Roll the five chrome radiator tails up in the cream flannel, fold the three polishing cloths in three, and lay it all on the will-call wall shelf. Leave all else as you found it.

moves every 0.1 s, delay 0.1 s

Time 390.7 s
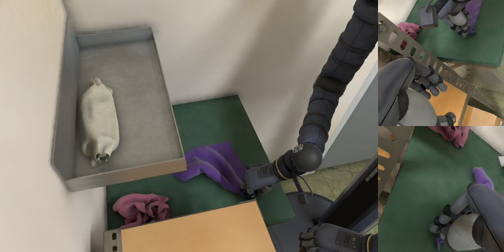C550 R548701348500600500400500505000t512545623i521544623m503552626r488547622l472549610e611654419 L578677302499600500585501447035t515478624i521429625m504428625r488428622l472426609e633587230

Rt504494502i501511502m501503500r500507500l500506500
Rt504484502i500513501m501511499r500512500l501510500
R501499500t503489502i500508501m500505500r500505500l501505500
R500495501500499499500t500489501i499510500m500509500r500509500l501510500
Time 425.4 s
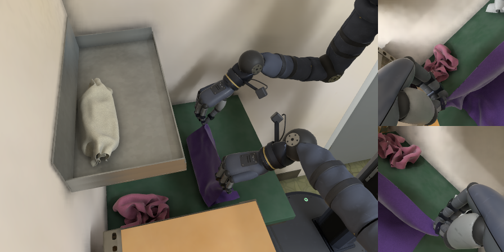C550 R515672399483598493410481462000t517550621i516558626m504552624r487549622l473551609e617651438 L527673347482598500598518502000t513451620i517441626m504446625r488450622l472448610e590615273

R513509504499500501500 L514509503500500501500
R514509504499500501500 L514509503500500501500
R514509505500500502500 L514508503500500502500
R513509505 L513509503
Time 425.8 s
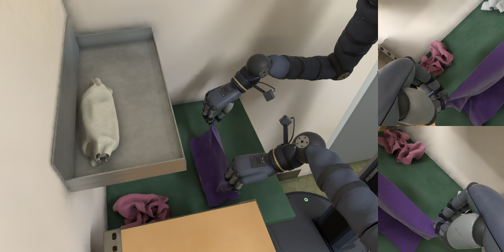C550 R521676401481598492410480461000t517550621i516558626m504552624r487549622l473551609e625650440 L533677348480598500598520502000t513451620i517441626m504446625r488450622l472448610e593619273

R513509504499500501500 L513510503499500501500
R512510503499500501500 L513511503499500501500
R511512503500500501500e517497498 L512511503500500501500e504506502
R511512503500500501500 L511511502e504505502
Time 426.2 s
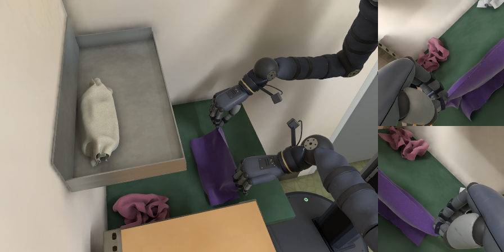C550 R527680402479597491411477461000t517550621i516558626m504552624r487549622l473551609e633649442 L539681350478597500597523501000t513451620i517441626m504446625r488450622l472448610e596623273

R512512503 L511512502500500501500e506507502
R512512503499500501500 L511512502500500502500e506508503
R511512503 L511512503
R510512504500500501500 L511512503500500501500
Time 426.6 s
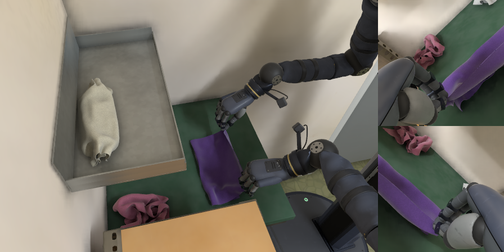C550 R532686404478597490411476462000t518550621i516558626m504552624r487549622l473551609e639647442 L544686351476597500597524502000t513451620i517441626m504446625r488450622l472448610e599625274

R510512503500500501500 L510512502
R509513502500500501500 L509513501500500501500
R507512502500500501500 L508512501
R506511502 L507510501500500501500
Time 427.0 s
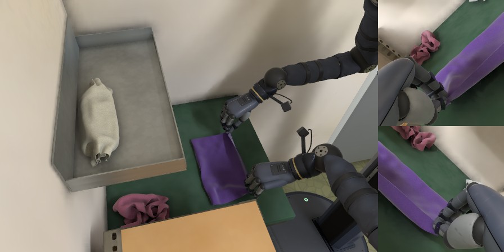C550 R536691405476597490411474462000t518550621i516558626m504552624r487549622l473551609e644645443 L548692352474597500597526502000t513451620i517441626m504446625r488450622l472448610e602629276

R505509502499500501500 L505509501
R504508501 L504508501
R504507501 L504507501e500502503
R504506501 L504506501500500501500e500501502
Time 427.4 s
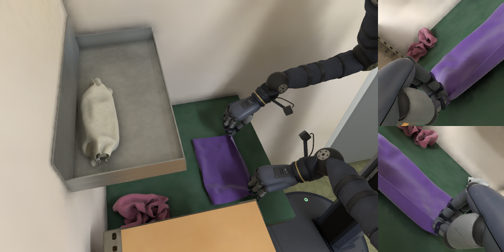C550 R538696405475596489412473462000t518550621i516558626m504551624r487549622l473551609e646644444 L551696352473596500596527502000t513451620i517441626m504446625r488450622l472448610e604631277

R503504501 L502504500
L501502500
hold
R500500500
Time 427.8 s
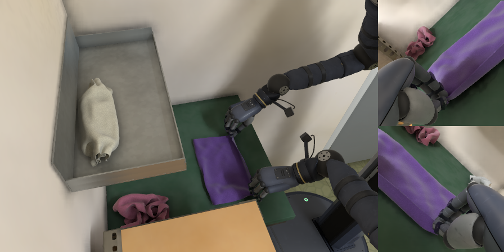C550 R539697406475596489412473462000t518550621i516558626m504551624r487549622l473551609e647644445 L552698353473596500596527502000t513451620i517441626m504446625r488450622l472448610e604632278

hold
hold
hold
hold
hold
hold
hold
hold
hold
Rt501522487
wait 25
Rt501521488m500495498 Lt506479488m501508496
Rt499511494i504484494m500499499r500503500l499503500 L501500500500500499500t504489495i502516494m501504498r499497500l500497500
R501501500501500499500t497495501i504494498m500505501r500507500l500506500 L502500500t503505502i503506498m500499500r500493500l499493500
R502501501t496486503i504499499m500508502r500510500l499507500e499500502 L502500500500499499500t502514504i503500499m500495500r500492500l500491500
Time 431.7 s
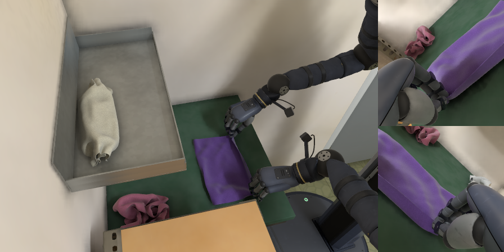C550 R540698406476596490411474462000t520549621i519558626m504551623r487552622l472554609e647644444 L552698353474596500596526502000t515452621i519442626m504445625r487447621l472445609e604632278

R502501500501500499500t494481503i502504499m500512502r500507499l500508500e499499504 L502501500500499498500t501518504i502496499m500492500r500492500l500494499
R502501500501500498500t495485502i501503499m500506501r500505500l500506500 L502501501500500498500t500516503i501497500m500494500l501495500
R502501500t498489501i501508500m500507500r500507500l500508500 L502500501500500498500t500511501i500493501m500493501r500493500l500493500
R501501500501500498500t500496500i500505500m500504500l500506500 L502500500500500498500t500504500i500496500m500497500
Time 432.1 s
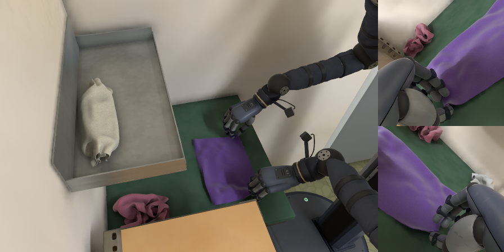C550 R540698406478597491411476461015t514531624i521561625m504561625r487560621l472562609e647644445 L553698353476597500597524502016t515469625i521439625m504438625r487439621l473438609e604632278

R502501500t501496500i500506500m500506500r500508500l500508500 L502500500500500498500t500504500i500494500m500495500r500493500l500493500
R502500500500501499500r500505500 L502501500500500498500t500501500i500497500m500497500r500497500l500497500
R502500501500501499500t500496500i500504500m500504500r500504500l500505500 Lt500504500i500496500m500496500r500496500l500496500
R501500501501500499500r500502500 L501500501500500499500m500497500l500497500
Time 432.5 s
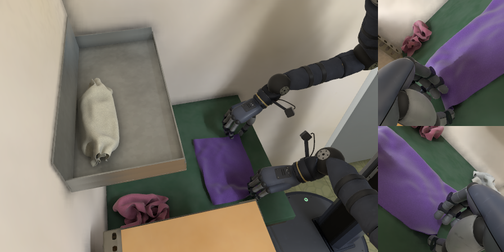C550 R541698406480598491410478462026t515526624i521567625m504567625r487568622l472570609e647644445 L554698353479598500598521502026t515473625i521433625m504433625r487433621l472431609e604632278

Rt500498500
L500500500r500499500
hold
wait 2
R502498500500500499500t500499500i500501500m500501500r500501500 L501498500t500501500i500499500m500499500r500499500l500499500
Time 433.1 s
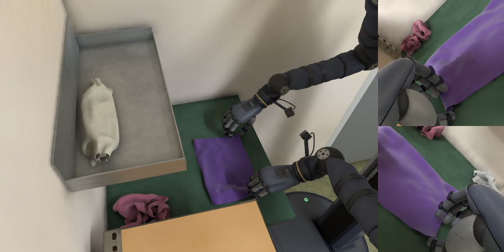C550 R541698406480598492410479462030t515524624i521569625m504569625r487570622l472572609e647644444 L554698353479598500598521502030t515476625i521431625m504430625r487430622l472428609e604632278

R503496500500500498500t500498500i500502500m500502500r500502500l500502500 L503496501500500499500t500502500i500498500m500498500r500498500l500498500
R504494501501500497500 L504494501500500497500i500498500
R505492501501500497500t500498500i500502500m500503500r500502500l500502500 L504492501500500497500t500502500i500497500m500498500r500498500l500498500
R503490500501500497500 L502490501500500497500i500498500
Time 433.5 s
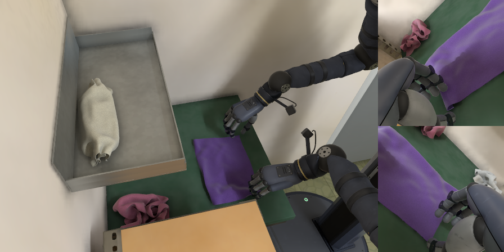C550 R543696407484598493409482461033t515523624i521571625m504571625r487572622l472574609e647644444 L555696353482598500598518502034t515477624i521429625m504429625r487428622l472426609e604631277

R499488500501500497500t500498500i500502500r500502500l500501500 L500488501500500496500t500502500r500498500l500498500
R495486499501500497500r500501500 L495486500500500496500t500501500m500499500r500499500
R492484498502499496500r500501500l501501500 L492485499500500496500t500501500i500499500r500499500e489490498
R489485497502500496500 L489485498500500497500
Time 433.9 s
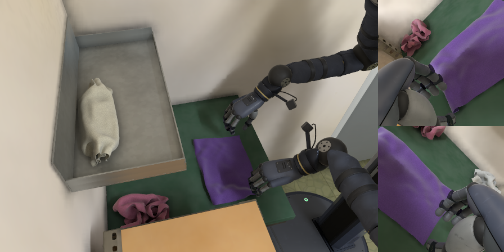C550 R542691406488599495409487461037t514521624i521573625m504573625r487573622l472575609e646644444 L555691354487599500599513503037t515479624i521427625m504427625r487427622l472425609e602629276

R487487497501500497500l500501500 L487487499500500497500
R485491496501500497500 L485491498500500497500
R483496495 L483496497500499497500
R481499495501501498500 L481499496500499498500
